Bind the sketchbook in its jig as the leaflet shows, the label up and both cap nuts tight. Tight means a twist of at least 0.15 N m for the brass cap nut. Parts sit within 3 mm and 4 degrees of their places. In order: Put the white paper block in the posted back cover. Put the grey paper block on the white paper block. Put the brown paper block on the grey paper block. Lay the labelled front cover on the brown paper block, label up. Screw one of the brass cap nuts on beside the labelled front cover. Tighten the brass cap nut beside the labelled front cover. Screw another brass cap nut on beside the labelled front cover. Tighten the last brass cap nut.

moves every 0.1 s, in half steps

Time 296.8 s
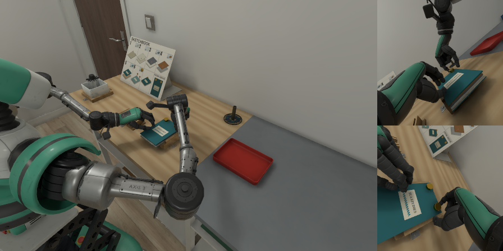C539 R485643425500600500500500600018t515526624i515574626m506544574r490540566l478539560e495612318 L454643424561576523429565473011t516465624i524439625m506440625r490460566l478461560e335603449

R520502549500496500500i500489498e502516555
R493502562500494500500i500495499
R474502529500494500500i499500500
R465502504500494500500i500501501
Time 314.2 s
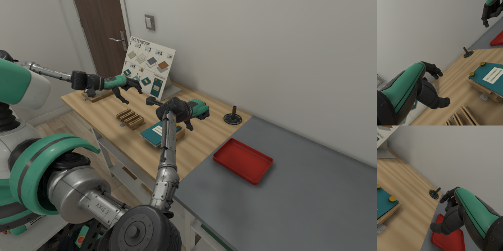C539 R504617401519594528552466578039t515510624i515584625m507544574r490540566l479539560e480589283 L434617448544587522422549461060t515491625i524416626m506416625r490460566l478461560e310578444

R514488480506506497500 L484486520498498504500e485490492
L493492511500498502500e495492495
R502498496
L500500500
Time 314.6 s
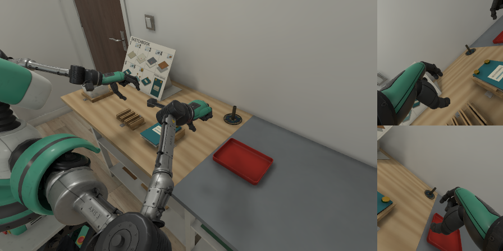C539 R506616398521593531554463576039t515510624i515584625m507544574r490540566l479539560e477588279 L432616451542588522421547459060t515491625i524416626m506416625r490460566l478461560e308576443

hold
hold
hold
hold
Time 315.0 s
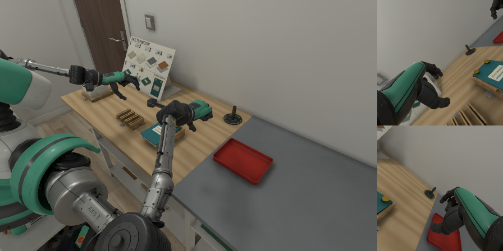C539 R506616398521593530554463576039t515510624i515584625m507544574r490540566l479539560e477588279 L432616451541588522421547459060t515491625i524416626m506416625r490460566l478461560e308576443

hold
hold
hold
hold
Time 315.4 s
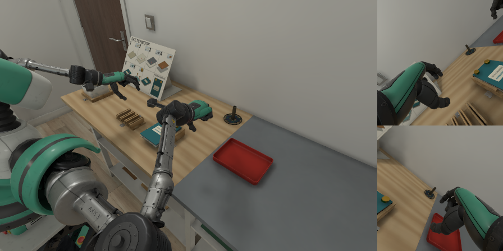C539 R506616398521593530554463576039t515510624i515584625m507544574r490540566l479539560e477588279 L432616451541588522421547459060t515491625i524416626m506416625r490460566l478461560e308576443

done
